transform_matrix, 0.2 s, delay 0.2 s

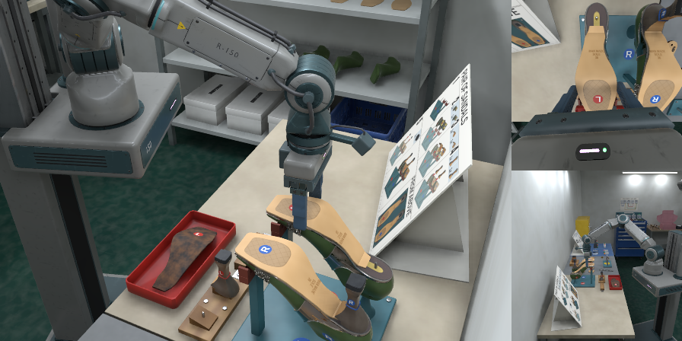R 529 -308 213, 1 0 -100, -23 -97 0, 75. Camera 568 -1048 793, -14 81 -56, 99 14 -3
matrix: 0.973 -0.229 0.005 0.529 -0.229 -0.973 -0.004 -0.308 0.006 0.003 -1.000 0.213; gripper: 0.075

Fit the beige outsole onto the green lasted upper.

matrix: 0.973 -0.229 0.005 0.529 -0.229 -0.973 -0.004 -0.307 0.006 0.003 -1.000 0.204; gripper: 0.064
